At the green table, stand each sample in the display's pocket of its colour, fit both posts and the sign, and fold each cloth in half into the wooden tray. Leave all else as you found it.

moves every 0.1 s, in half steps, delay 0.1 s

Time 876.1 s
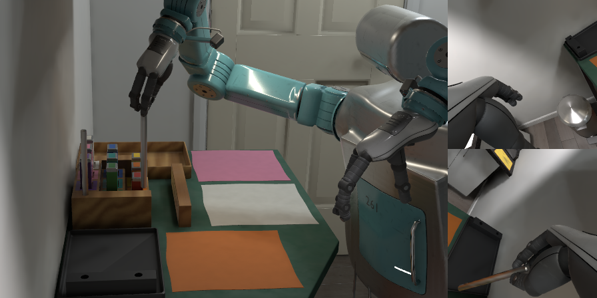C518 R467580558473596508469500405002t515538624i521558625m504551624e497580628 L559589471500600500588500547096t515512623i521394624m504394625e627565431

R506496568
R504496567e522502551
R500498565
R498498566
R496500566
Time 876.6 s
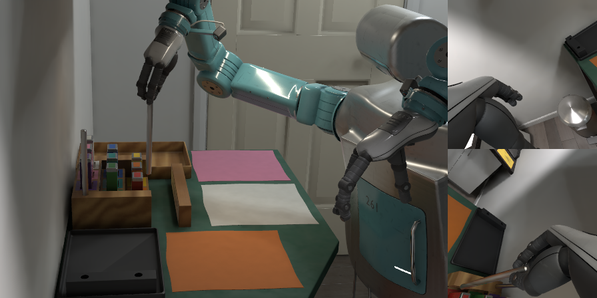C518 R468579576474596508469500405002t516538624i520558626m504550624e502582642 L559589471500600500588500547096t515512623i521394624m504394625e627565431

R496500566
R496500566
R496498566
R495498567t503512496i500487495m500501500
R495500567
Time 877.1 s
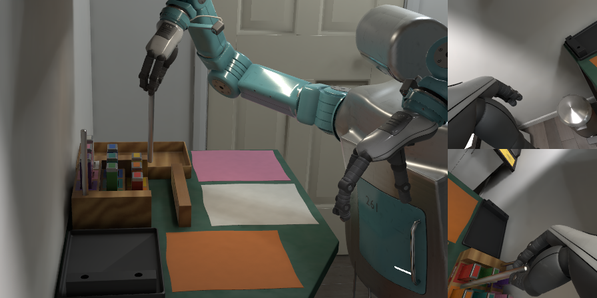C518 R466579594474596508469499405002t516538624i520558626m504550624e509584653 L559589471500600500588500547096t515512623i521394624m504394625e627565431

R496500566
R494500565
R494500565
R493500567
R493500567
